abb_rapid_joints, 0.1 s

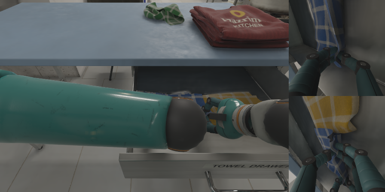R joints 49 53 -87 107 3 -51 -74, 444 -177 700, 63 15 -76, -78 11 -62, 0, tips 0 -10 144, 12 4 146, -12 3 147. L joints 55 11 -84 82 10 -81 91, 445 -31 697, 62 8 -78, -78 9 -62, 0, tips 0 8 145, 12 -5 147, -12 -5 147. Torso joints 488. Base. Head 0 46. Camera 189 0 1047, 70 0 -72, 0 -100 0
T_ROB_R: MoveAbsJ [48.7,52.6,-87.2,106.6,2.5,-50.9,-73.7], vmax, fine, tool0;
T_ROB_R: g_MoveTo 0.0;
T_ROB_R: Set_thumb [0.0,-9.5,144.3];
T_ROB_R: Set_index [11.5,3.8,145.6];
T_ROB_R: Set_middle [-11.5,2.7,147.3];
T_ROB_L: MoveAbsJ [55.4,11.2,-84.3,81.6,10.2,-80.7,90.9], vmax, fine, tool0;
T_ROB_L: g_MoveTo 0.0;
T_ROB_L: Set_thumb [0.0,8.1,145.2];
T_ROB_L: Set_index [11.5,-5.0,146.7];
T_ROB_L: Set_middle [-11.5,-5.1,146.5];
Set_torso [488.4];
Set_base [0.0,0.0,0.0];
Set_head [-0.1,45.8];

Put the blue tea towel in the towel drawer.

T_ROB_R: MoveAbsJ [48.9,51.8,-88.8,105.0,1.7,-50.0,-72.3], vmax, fine, tool0;
T_ROB_R: Set_thumb [0.0,13.3,131.5];
T_ROB_R: Set_index [11.5,-13.0,136.5];
T_ROB_R: Set_middle [-11.5,-18.7,135.8];
T_ROB_L: MoveAbsJ [54.5,10.6,-84.6,79.9,9.8,-79.5,91.0], vmax, fine, tool0;
T_ROB_L: Set_thumb [0.0,-16.9,130.6];
T_ROB_L: Set_index [11.5,15.7,135.8];
T_ROB_L: Set_middle [-11.5,14.2,136.1];
Set_head [-0.1,45.6];
